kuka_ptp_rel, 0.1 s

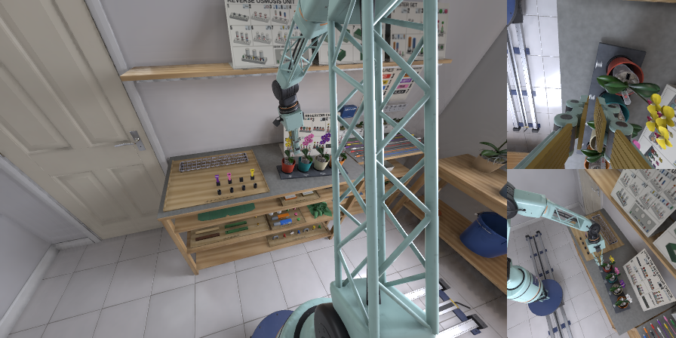R joints 9 32 104 -25 45 103, 758 -223 226, -2 -30 -95, 100 -7 1, 11. Torso joints 155. Camera 62 189 744, 74 -18 -65, -24 -97 0

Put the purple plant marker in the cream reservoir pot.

PTP_REL {A1 -1.82, A2 0.37, A3 0.08, A4 0.05, A5 0.03, A6 1.55}
